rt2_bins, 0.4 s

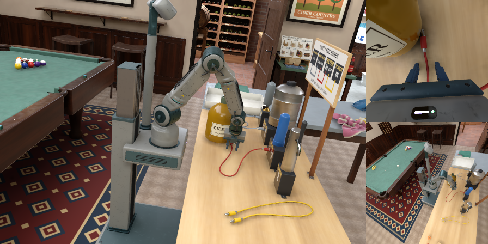R 428 98 15, 3 34 -94, 100 -8 0, 40. Base. Camera 254 -1494 797, -7 92 -39, 99 12 11

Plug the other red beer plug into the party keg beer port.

0 128 128 128 128 128 128 255 128 128 128
